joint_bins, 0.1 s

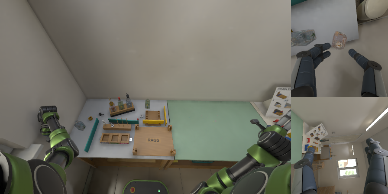R joints 53 0 141 1 -88 0, 392 -623 509, 61 -79 4, -2 3 100, 126, tips 0 -75 146, 12 74 147, -12 74 147. L joints 45 33 58 -37 -107 -71, 425 652 157, 0 0 -100, -94 35 0, 45, tips 0 32 145, 12 -30 146, -12 -30 146. Torso joints 725. Base. Camera 112 3 969, 66 2 -75, 3 -100 0

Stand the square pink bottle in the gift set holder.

128 128 128 128 128 128 255 128 128 128 128 128 128 128 128 128 128 128 124 129 131 131 91 128 128 128 128 128 128 128 128 128 128 128 128 128
